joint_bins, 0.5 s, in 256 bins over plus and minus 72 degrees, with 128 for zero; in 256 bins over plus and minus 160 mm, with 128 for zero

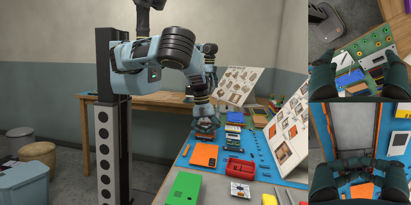R joints 101 37 -117 128 71 -69 95, 379 -102 14, 21 -1 -98, 98 -1 21, 0, tips 19 -8 108, 19 7 108, -19 8 109, -19 -8 109. L joints 33 107 -26 130 106 -87 -89, 331 370 154, 0 0 -100, 50 87 0, 112, tips 19 66 131, 19 -66 131, -19 -66 131, -19 66 131. Torso joints 627. Base. Camera 438 -938 321, -32 92 -21, 94 33 1

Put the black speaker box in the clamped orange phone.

129 128 129 129 129 127 128 15 128 127 128 128 130 128 128 130 128 128 126 128 128 128 128 128 128 128 128 255 128 128 128 128 128 128 128 128 128 128 128 128 128 128 128 128
